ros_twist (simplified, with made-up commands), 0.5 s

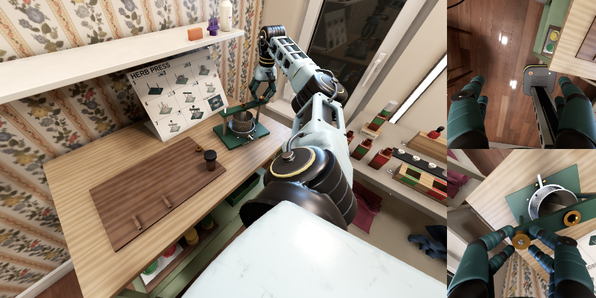R 340 -711 164, 1 0 -100, 76 65 1, 22, tips 19 -19 131, 19 19 131, -19 19 131, -19 -20 131. L 387 239 246, 0 0 -100, 0 -100 0, 112, tips 19 66 131, 19 -66 131, -19 -66 131, -19 66 131. Base. Head -56 47. Camera 97 -68 549, 38 -57 -73, -83 -56 0

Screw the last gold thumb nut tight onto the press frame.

right_twist: {linear: {x: 0.026, y: 0.063, z: 0.065}, angular: {x: 0.00, y: 0.01, z: 0.48}}
right_gripper: {position: 0.028}
right_thumb: {thumb_x: 0.000, thumb_y: -0.006, thumb_z: 0.000}
right_index: {index_x: 0.000, index_y: 0.005, index_z: 0.000}
right_middle: {middle_x: 0.000, middle_y: 0.005, middle_z: 0.000}
right_ring: {ring_x: 0.000, ring_y: -0.005, ring_z: 0.000}
left_twist: {linear: {x: 0.000, y: 0.000, z: 0.000}, angular: {x: 0.00, y: 0.00, z: 0.00}}
left_gripper: {position: 0.112}
left_thumb: {thumb_x: 0.000, thumb_y: 0.000, thumb_z: 0.000}
left_index: {index_x: 0.000, index_y: 0.000, index_z: 0.000}
left_middle: {middle_x: 0.000, middle_y: 0.000, middle_z: 0.000}
left_ring: {ring_x: 0.000, ring_y: 0.000, ring_z: 0.000}
cmd_vel: {linear: {x: 0.000, y: 0.000}, angular: {z: 0.000}}
head: {pan: 0.00, tilt: 0.00}
